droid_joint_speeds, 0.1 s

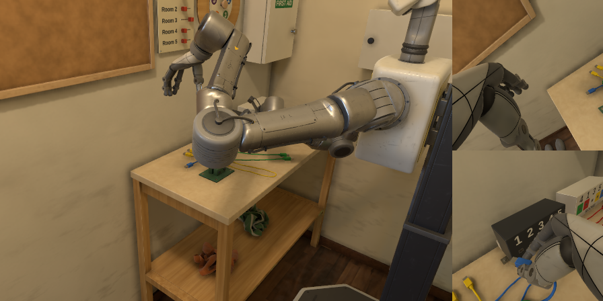R joints 27 13 -39 104 -19 -87 115, 684 -88 937, 56 39 -74, 57 -82 0, 1, tips 17 39 133, 17 64 135, 7 49 67, -11 47 60. L joints 51 68 -22 128 66 -98 57, 597 315 1191, 0 0 -100, -100 0 0, 104, tips 9 10 133, 25 -112 135, 6 -113 135, -11 -113 131. Torso joints 761. Base. Camera -98 1106 1511, 51 -74 -43, -81 -58 5

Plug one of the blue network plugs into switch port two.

[0.09, 0.04, -0.09, -0.21, -0.10, -0.41, 0.56, 1.00, 0.000, 0.000, 0.000, 0.000, 0.000, 0.000, 0.000, 0.000, 0.000, 0.000, 0.000, 0.000, 0.00, 0.00, 0.00, 0.00, 0.00, 0.00, 0.00, 0.00, 0.000, 0.000, 0.000, 0.000, 0.000, 0.000, 0.000, 0.000, 0.000, 0.000, 0.000, 0.000, 0.000, 0.000, 0.000, 0.00]
